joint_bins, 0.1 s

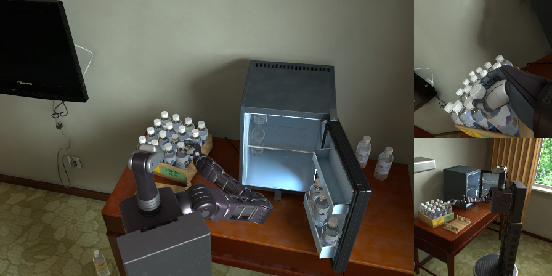R joints 2 52 -11 117 -1 -28 138, 540 -251 194, 72 68 -15, 68 -73 -2, 24, tips 14 20 105, 20 58 105, 5 56 105, -9 36 47, -18 35 43. Torso joints 628. Base. Camera -770 103 1425, 71 -26 -66, -37 -93 -3

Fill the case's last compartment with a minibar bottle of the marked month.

127 124 128 124 124 132 128 29 128 128 128 128 128 128 128 128 128 128 128 128 128 128 128 129 128 128 128
